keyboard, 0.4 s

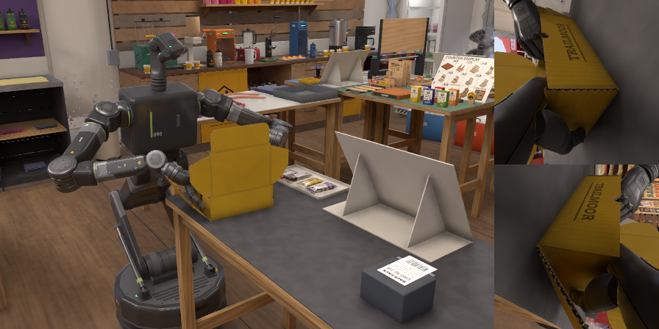R -148 613 1377, 38 64 -66, 88 -4 47, 0, tips 9 37 124, 17 49 125, 4 50 124, -12 54 120, -30 50 109. L 40 617 1490, 26 78 -57, 88 5 47, 12, tips 10 -32 123, 20 -59 124, 4 -61 123, -12 -59 121, -27 -60 110. Base. Camera 643, -1 32 95, 100 2 0

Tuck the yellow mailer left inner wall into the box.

L> r12 i1 l2 z10 thumb 1 7 0 index 0 -7 0 middle 0 -5 1 ring 0 -8 0 little 0 -8 0
